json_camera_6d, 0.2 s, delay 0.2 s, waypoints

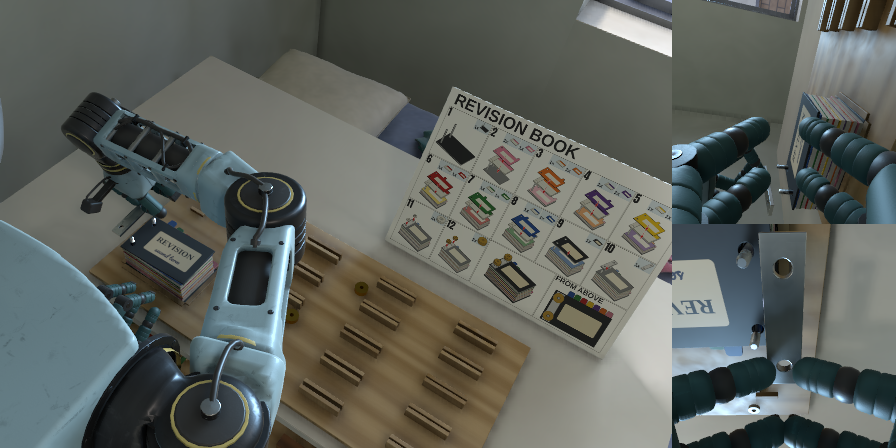R -308 -39 1042, 7 43 90, -84 -47 29, 8, tips 19 -12 109, 19 12 109, -19 6 108, -19 -6 108. L -285 114 905, 51 -56 65, 1 76 64, 17, tips 19 17 131, 19 -16 131, -19 -16 131, -19 16 131. Base. Camera 897, 9 -64 -77
{"right": {"position": [-0.308, -0.039, 1.042], "rotation": [-0.544, 0.775, -0.321, -0.836, -0.467, 0.289], "gripper": 0.008, "thumb": [0.019, -0.012, 0.109], "index": [0.019, 0.012, 0.109], "middle": [-0.019, 0.006, 0.108], "ring": [-0.019, -0.006, 0.108]}, "left": {"position": [-0.285, 0.114, 0.905], "rotation": [0.858, 0.325, -0.399, 0.010, 0.765, 0.645], "gripper": 0.017, "thumb": [0.019, 0.017, 0.131], "index": [0.019, -0.016, 0.131], "middle": [-0.019, -0.016, 0.131], "ring": [-0.019, 0.016, 0.131]}, "base": [0.000, 0.000, 0.000]}

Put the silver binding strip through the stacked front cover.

{"right": {"position": [-0.294, -0.028, 1.044], "rotation": [-0.540, 0.776, -0.327, -0.839, -0.462, 0.288], "gripper": 0.000, "thumb": [0.019, -0.009, 0.108], "index": [0.019, 0.007, 0.106], "middle": [-0.019, 0.003, 0.107], "ring": [-0.019, -0.004, 0.107]}, "left": {"position": [-0.285, 0.114, 0.905], "rotation": [0.858, 0.333, -0.391, 0.004, 0.757, 0.654], "gripper": 0.017, "thumb": [0.019, 0.017, 0.131], "index": [0.019, -0.016, 0.131], "middle": [-0.019, -0.016, 0.131], "ring": [-0.019, 0.016, 0.131]}, "base": [0.000, 0.000, -0.001]}
